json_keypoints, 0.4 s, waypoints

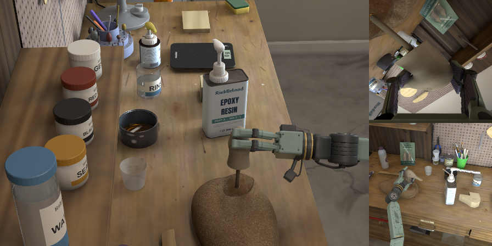R 776 -277 1091, 99 -15 1, 10 66 75, 84. Base. Camera 971 848 1980, -5 -80 -59, -100 7 0
{"arm": {"points": [657.5, -258.8, 1090.0, 771.0, -311.5, 1052.0, 781.0, -243.2, 1130.1]}, "base": [0.0, 0.0, 0.000]}

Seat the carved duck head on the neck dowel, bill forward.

{"arm": {"points": [658.2, -255.0, 1089.7, 772.4, -302.7, 1056.5, 781.3, -244.1, 1123.7]}, "base": [0.1, 0.0, 0.000]}
